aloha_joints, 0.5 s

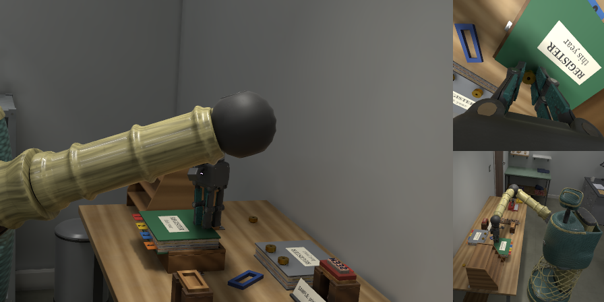R joints 119 39 65 115 109 77 -120, 651 -104 905, 0 0 -100, -14 99 0, 22. Torso joints 493. Base. Camera -251 -1543 1467, 53 81 -22, 84 -53 7
[2.085, 0.689, 1.143, 2.003, 1.900, 1.345, -2.092, 0.20, 0.493, 0.000, 0.000, 0.000]

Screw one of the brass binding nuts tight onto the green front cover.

[2.142, 0.665, 1.070, 2.003, 1.930, 1.293, -1.455, 0.00, 0.493, 0.000, 0.000, 0.000]
